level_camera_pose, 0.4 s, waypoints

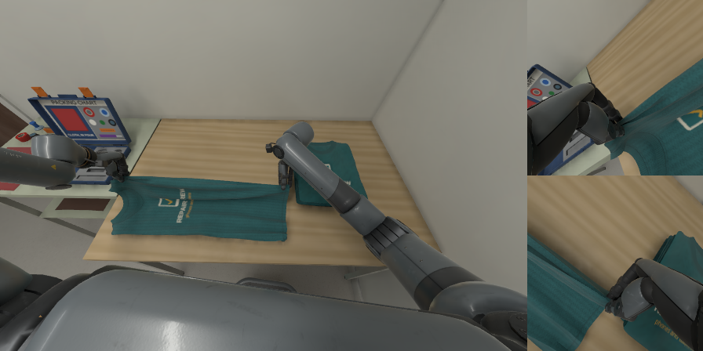R 74 578 370, -6 79 -61, -3 61 79, 2, tips 17 30 124, 23 47 124, 6 50 125, -13 48 122. L -524 535 382, -6 98 -16, -1 -16 -99, 2, tips 16 -31 124, 24 -50 125, 6 -49 125, -13 -48 121. Base. Head 7 54. Camera 1470, 0 81 58, 100 0 0
R519644343494579439497561579002t500500500i500500500m500500500r500500500 L369634346494598484499484401002t500500500i500500500m500500500r500500500 B500500500 E500500

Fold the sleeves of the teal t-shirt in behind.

R512644340497579439493561579000t505538484i498481491m500488493 L363634336494598484503484401000t505462482i498522489m500512493 B512500473
